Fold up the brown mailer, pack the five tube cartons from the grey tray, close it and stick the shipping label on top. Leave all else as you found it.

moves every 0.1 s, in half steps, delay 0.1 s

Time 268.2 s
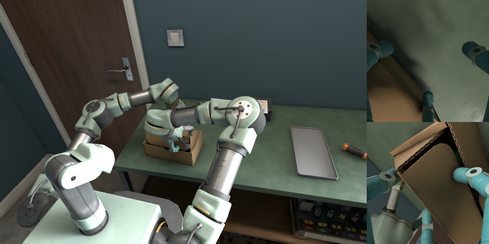C537 R483657434522579558405531494076t500455646i540523647m460522647e533594375 L483667473513593535533463587100t500558647i550471647m450471647e409620429

R491502477t500501500m502500500e496494497
R488504468500498500500
R486508466m503501499 Lm500500499
R489514474m504502499 Lm500502500
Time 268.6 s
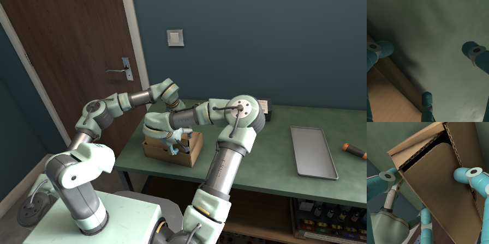C537 R481658430521579558405531493077t500454647i540524647m459521647e533592375 L483667473513593534534463587101t500558647i550471647m449469647e409620429

R494520483t500502500i495496499m505502499
R495524489t500503500m506500500
R497526492m506499499
R499522494i504503502m504500500 L500498498
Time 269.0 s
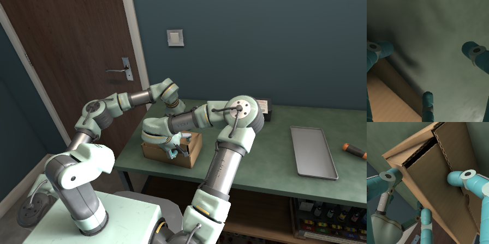C537 R480661427521579558405530493068t500455647i530517644m459521647e532593376 L483667473513593535534463587100t500558647i550471647m449471647e409620429

Rt500501500i508505503
Rm502501500
Rm502502500
hold
R502510502498502500500i512507504
R502500502485504504500
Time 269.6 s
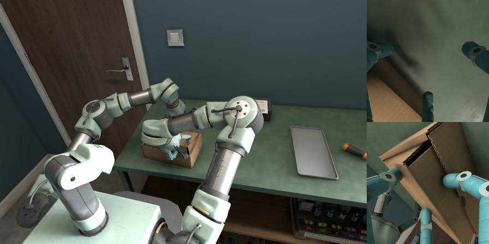C537 R480662427521579558405530493065t500455647i527516643m460520647e532594376 L483667473513593535534463587100t500558647i550471647m449471647e409620429

R502492500473504508500i512507503
R500492498464504513500t500500499m501502500
R499498494466502514500i507504501m502501500
R497512492477500509500
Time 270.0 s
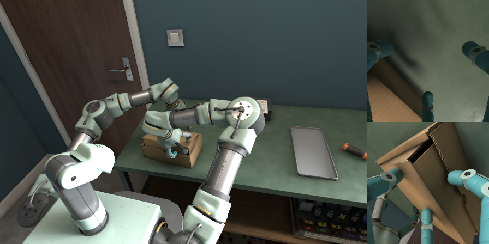C537 R480661426517588543403523491073t500455646i537521646m459522646e534596376 L483667473513593534534463587100t500558647i550471647m449471647e409620429

R495526489t500501500
R495534489498500500500t500502501i498499500m505499500
R495536491502500498500t500503501i497499500m507499500
R497528496
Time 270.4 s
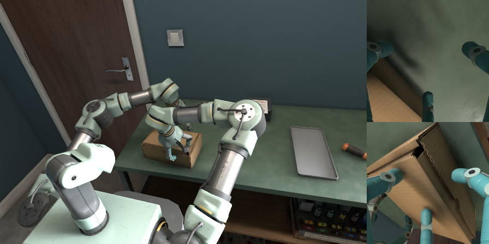C537 R480665425514592537403520489074t500455646i538522646m459521647e535598377 L483667473513593535534463587100t500558647i550471647m449471647e409620429

Rt500501500i499500500m504500500
R498488498502500498500i501500500
R501464496504500497500t500499500m502501500
R499444496508500497500i501501500m501501500e495462479
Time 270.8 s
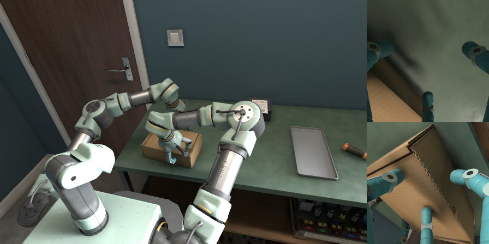C537 R479667425515591539403521490069t500457647i536521646m462521647e534598378 L483667473513593535534463587100t500558647i550471647m449471647e409620429

R499438496510500497500t500498500i503502500m498502500
R498456498
hold
hold
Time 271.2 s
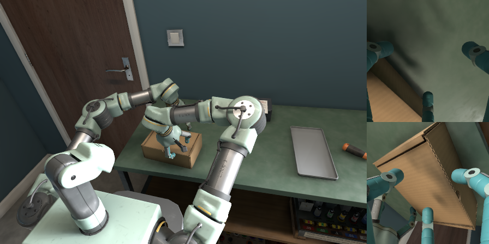C537 R479658424517588544403523491073t500455647i539522646m461522647e534593374 L483667473513593535534463587100t500558647i550471647m449471647e409619429

hold
hold
R536486505510494497500t500504500i497498500m504498500 L488460502493512505500t500497500i496502500m504502500
R575478514519488496500t500512500i490494500m510494500 L475428507487524508500t500489500i490506500m510506500
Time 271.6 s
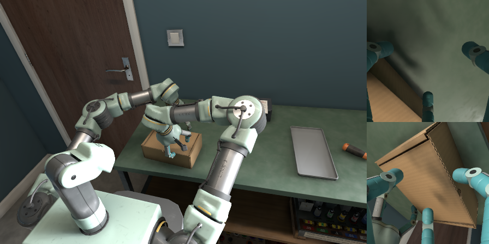C537 R480658425517588544403523491074t500455647i539523646m461523647e535593373 L483667473513593534534463587100t500558647i550471647m449471647e409619429

R605482530525486497500t500512500m510494500 L454416496482530512500t500489500i490506500m510506500
R610494541525486497500t500512500i490494500m511494500 L437438475482532514500t500492500i490506500m510506500
R608502551525486495500t500513500i490494500m511494500 L415458458480532515500t500493500i490506500m510506500
R604504554525486495500t500508500i490494500m510494500 L402470449480534515500t500489500i489506500m511506500
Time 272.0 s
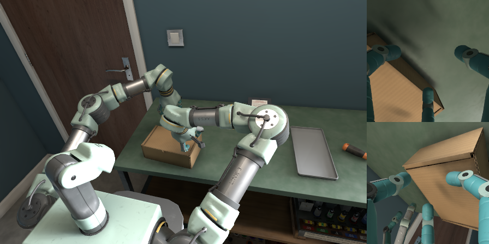C537 R498656431514581557405527486048t500469647i529516646m472516647e552599362 L474654471511597522553476582076t500547647i539478647m460477647e403609427

R604504554525488495500t500506500i495497500m505497500 L399474444480534513500t500488500i489506500m511506500
R604504554525488497500t500503500i496498500m504497500e563560450 L399476440480532513500t500488500i489506500m511506500
R606504555525488497500t500503499i498499499m503498499 L399476440480532515500t500487500i489506500m511506500
R606504555525486495500t500506498i493496498m507495497 L407476443480530515500t500487500i489506500m511506500
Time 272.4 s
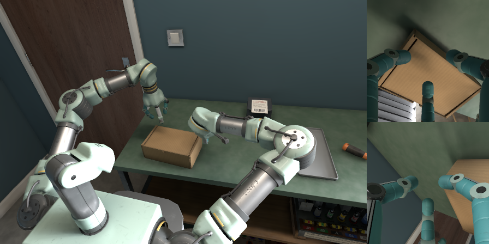C537 R518657442510571570407531482031t500477647i521512646m480512647e565610352 L456650461505600508570491571047t500532647i527485647m473485647e388604426

R606504553525486495500t500501500i498499500m501500500 L437482461487522510500t500487500i489506500m511506500
R606504555525486495500t500499501 L470492482t500496498i495503498m505503498
R608504555525486497500t500497501e531558468 L493498495t500489495i486508493m514508493
R606508555525486497500e524552475 Lt500497499i496502499m503502499
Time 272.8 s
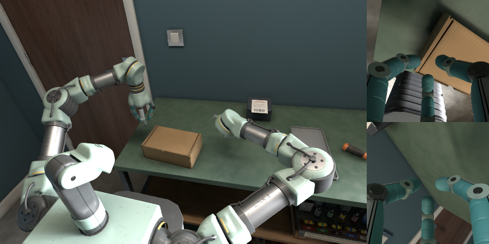C537 R535657451506560579409536479025t500480646i518510646m483510646e571619346 L445647454500600500579499562023t500520647i517490647m483490647e382601425

R606512553525488497500m499500500e516548486 Lt500490497i489507495m511507495
R602520550525488497500 Lt500486493i483510489m517510489
R598528550525486497500 Lt500503502i503498502m497498502
R595532547523486497500 Lt500500501i497501500m503501500
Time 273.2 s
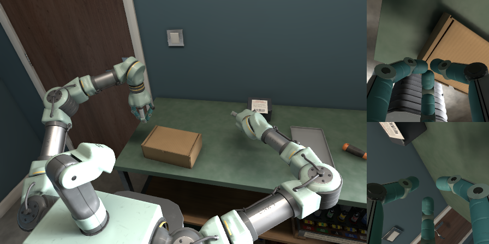C537 R555660462499548588411541477028t500478647i519511646m481511647e575628342 L445648454500600500579500562000t500510642i506497641m494497641e382601425

R582530539521488497500e497544522 Lt500507504i506495505m493495505
R566522533519492496500e495552524 Lt500499500i499500500m501500500
R555518528517494496500e495574526 Lt500504502i507496503m494496503e508506501
R545516522512494498500 Li505497502
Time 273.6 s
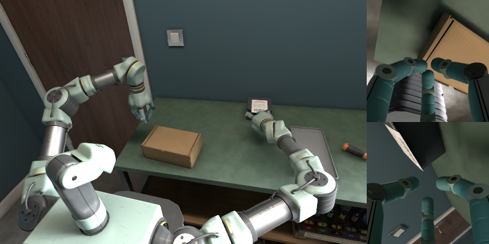C537 R572666471492535593414545476028t500478647i519511646m481511647e575640345 L445648455500600500579500562007t500514645i509495644m491495644e382602425

R529510512508496499500
hold
R498496500502500498500
hold
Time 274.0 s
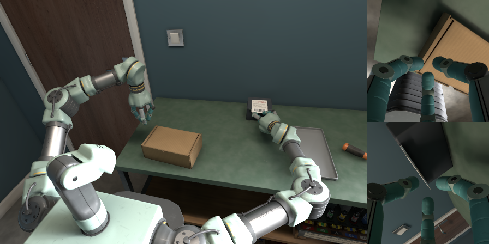C537 R577669473491531595415547476028t500478647i519511646m481511647e574646347 L445648454500600500579500562016t500516646i513492646m487492646e382602425

hold
hold
hold
R494494497 L496498497
R492494497
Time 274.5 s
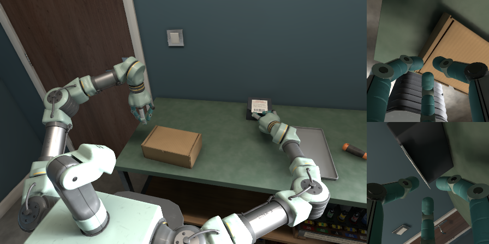C537 R577668473491531595415547476028t500478647i519511646m481511647e574646347 L445648454500600500579500562016t500516646i514492646m486492646e382602425

hold
L496498499
R496496497
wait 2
R499496508
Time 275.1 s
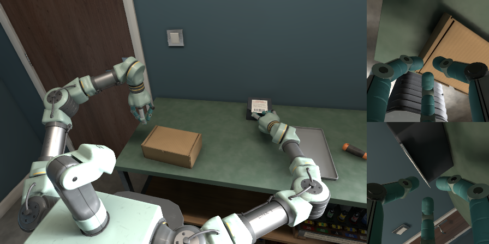C537 R577668473491531595415547476028t500478647i519511646m481511647e574646347 L445648455500600500579500562016t500516646i514492646m486492646e382602425

R501496520
R504496533
R505496537
R507496537
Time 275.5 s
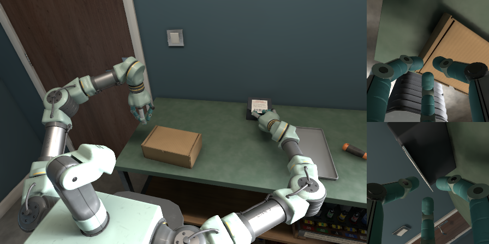C537 R578668477491531595415547476028t500478647i519511646m481511647e572648353 L445648455500600500579500562016t500516646i514492646m486492646e382602425

R507496537t500502500i499500500m501499500
R504496527t500505500i496498500m504498500
R500502512t500505500
Rt500505500m504498500
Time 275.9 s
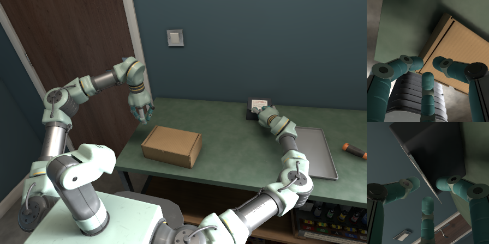C537 R580668484491531595415547476023t500481647i517510646m483510647e568650359 L445648455500600500579500562016t500516646i514492646m486492646e382602425

Rt500505500i496498500m504497500
Rt500505500i496498500m504497500
Rt500505500i496498500m505497500
Rt500505500i496497500m505498500
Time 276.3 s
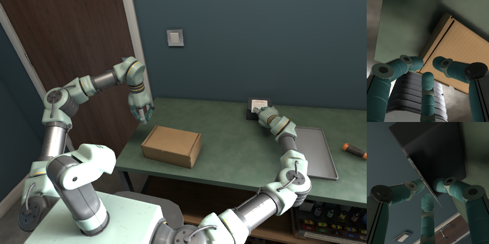C537 R580669484491531595415547476012t500487647i513508646m487507647e568650359 L445648455500600500579500562016t500516646i514492646m486492646e382602425

Rt500505500i496497500m505498500
Rt500505500i496497500m505497500
Rt500506499i496498500m505497499
R496482499t500505499i495497500m505497499
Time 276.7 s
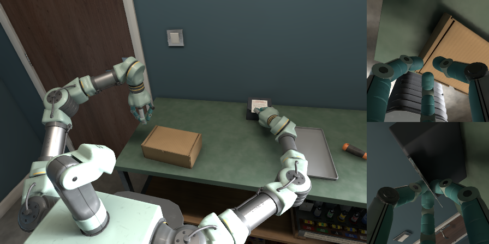C537 R580669484491531595415547476004t500491648i510506647m492504648e568650359 L445648455500600500579500562016t500516646i514492646m486492646e382602425

R496462501t500504497i496497497m505498497
R497442506t500508496i491494494m510495494
R497438508t500510494i487492491m513493491
R499436508t500508496i490495494m510494494
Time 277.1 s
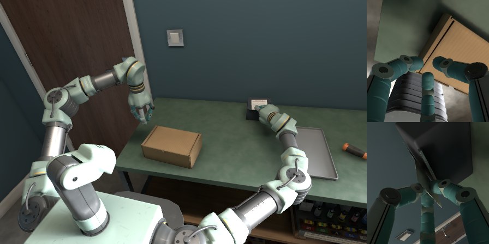C537 R580662485491531595415547476000t500493647i508505647m494504647e567646361 L445648455500600500579500562016t500516646i514492646m486492646e382602425

R499436510i490494494m510494494
R499432508
R499424506
R498438502
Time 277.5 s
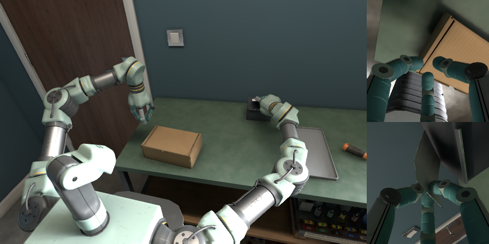C537 R581651487491531595415547476000t500494646i508505646m494504647e565639364 L445648455500600500579500562016t500516646i514492646m486492646e382602425

R496464499
hold
hold
R496496497
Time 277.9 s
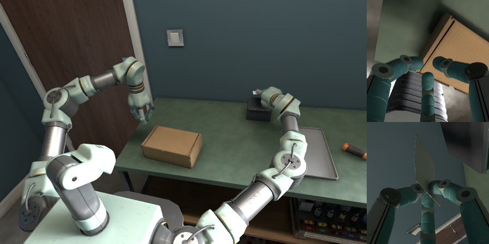C537 R581645487491531595415547476000t500494646i508505646m494504647e564637365 L445648455500600500579500562016t500516646i514492646m486492646e382602425

hold
R470496486498490498500
R435496471494476497500
R409496459493464495500
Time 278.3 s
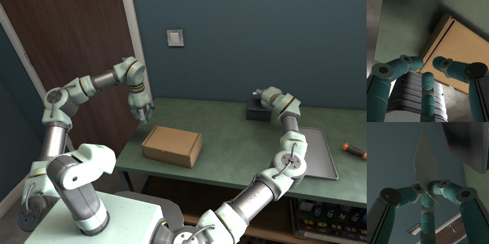C537 R578645486488532594416548473000t500494646i508505646m494504647e565637363 L445648455500600500579500562016t500516646i514492646m486492646e382602425

R399496456491460495500
R397498456491458495500t500509496i489494494m511493493
R397498458491458495500t500510495i488493493m512493492
R397498458491458495500t500511494i487492492m514492491
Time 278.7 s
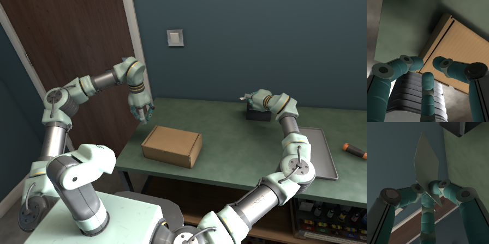C537 R562645480469537588426548454000t500494646i508505646m494504647e568636359 L445648454500600500579500562016t500516646i514492646m486492646e382602425

R397496458491458495500
R397496458489458494500t500508495i490494493m511493493
R397496458488460496500t500507496i491494494m510494494
R397496458490460497500
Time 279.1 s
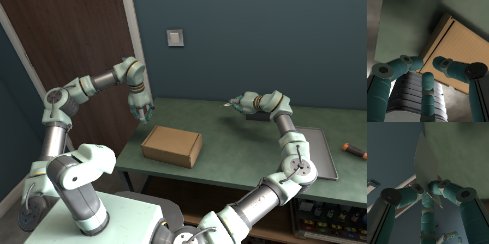C537 R543646472449543574442547433000t500494646i508505646m494504647e568635359 L445648455500600500579500562016t500516646i514492646m486492646e382602425

R399498456491460495500
R399496456491458495500
R397496456491458495500
R399496456491458495500
